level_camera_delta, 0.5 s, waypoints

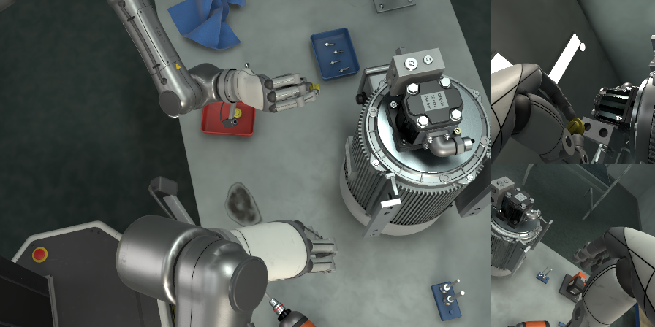R 3 816 156, 0 100 0, 98 0 22, 104, tips 9 -10 133, 25 112 135, 7 113 135, -11 113 131. L 85 1082 517, 98 1 19, -13 75 65, 10, tips 17 -31 122, 18 -69 124, 7 -47 74, -11 -45 66. Camera 1492, -4 94 33, 100 4 0

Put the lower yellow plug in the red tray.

R500500501500500500500 L407568536500501521490t500496499i500504499m500499498r500500499
